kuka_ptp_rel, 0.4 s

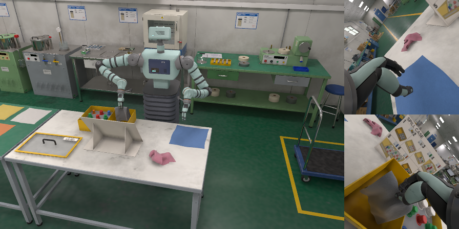R joints 16 83 -53 141 36 -72 101, 309 -287 160, 0 1 -100, 100 0 0, 0, tips 13 35 102, 18 47 105, 5 47 104. L joints 5 38 -15 125 51 -97 62, 397 263 162, 0 0 -100, -100 1 0, 40, tips 12 -13 104, 18 -66 105, 3 -66 105. Torso joints 371. Base. Camera 2186 444 1232, -85 -13 -50, -16 99 1

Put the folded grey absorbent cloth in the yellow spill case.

R: PTP_REL {A1 -1.36, A2 -0.83, A3 -0.39, A4 -0.43, A5 -1.96, A6 -0.11, A7 0.74}
L: GRIP(40.0)
